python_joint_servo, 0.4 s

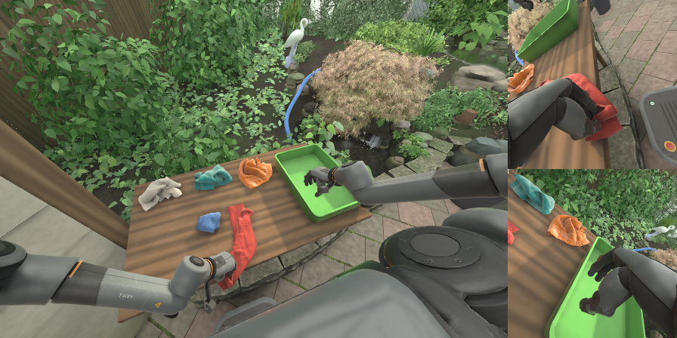R joints 45 108 -97 123 0 -18 100, 440 -399 174, 0 0 -100, 100 0 0, 45, tips 16 16 124, 26 77 125, 6 78 125, -15 78 121. L joints 63 44 -126 117 -2 -35 75, 291 27 23, -5 16 -99, -39 91 17, 10, tips 17 -34 123, 25 -59 125, 6 -61 124, -14 -58 121. Torso joints 772. Base. Camera 125 -27 746, 64 -23 -73, -33 -94 0
right.servo_j([0.787, 1.887, -1.693, 2.144, 0.002, -0.318, 1.748])
right.gripper.move(0.045)
right.move_thumb(0.016, 0.016, 0.124)
right.move_index(0.026, 0.077, 0.125)
right.move_middle(0.006, 0.078, 0.125)
right.move_ring(-0.015, 0.078, 0.121)
left.servo_j([1.106, 0.776, -2.195, 2.042, -0.041, -0.612, 1.306])
left.gripper.move(0.010)
left.move_thumb(0.017, -0.034, 0.123)
left.move_index(0.025, -0.059, 0.125)
left.move_middle(0.006, -0.061, 0.124)
left.move_ring(-0.014, -0.058, 0.121)
torso.move(0.772)
base.move(0.000, 0.000, 0.000)

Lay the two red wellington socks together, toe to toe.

right.servo_j([0.787, 1.886, -1.693, 2.142, 0.003, -0.316, 1.748])
right.move_thumb(0.017, 0.017, 0.124)
right.move_ring(-0.015, 0.077, 0.121)
left.servo_j([1.249, 0.655, -2.246, 2.055, 0.244, -0.670, 1.261])
left.gripper.move(0.014)
left.move_thumb(0.017, -0.032, 0.124)
left.move_index(0.025, -0.063, 0.125)
left.move_middle(0.006, -0.062, 0.125)
left.move_ring(-0.014, -0.062, 0.121)
